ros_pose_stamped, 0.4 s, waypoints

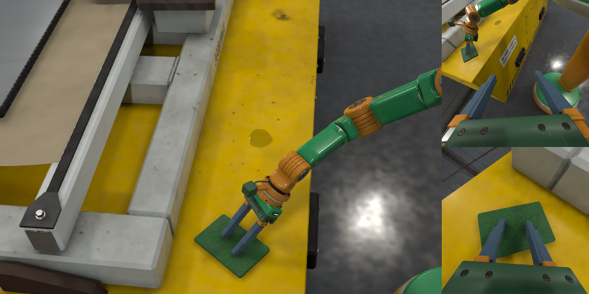R 511 -361 22, 67 -14 -73, -19 -98 2, 42. L 301 68 185, -19 -79 -58, -94 31 -12, 80. Camera 896 244 1048, -38 -60 -71, -80 59 -7
right_pose: {position: {x: 0.5106, y: -0.3613, z: 0.0215}, orientation: {x: 0.926, y: -0.083, z: 0.366, w: 0.042}}
right_gripper: {position: 0.0420}
left_pose: {position: {x: 0.3015, y: 0.0678, z: 0.1855}, orientation: {x: 0.496, y: -0.736, z: 0.311, w: 0.339}}
left_gripper: {position: 0.0800}

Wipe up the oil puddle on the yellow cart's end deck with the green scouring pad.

right_pose: {position: {x: 0.5101, y: -0.3612, z: 0.0181}, orientation: {x: 0.926, y: -0.083, z: 0.365, w: 0.042}}
left_pose: {position: {x: 0.3010, y: 0.0681, z: 0.1855}, orientation: {x: 0.496, y: -0.736, z: 0.312, w: 0.339}}
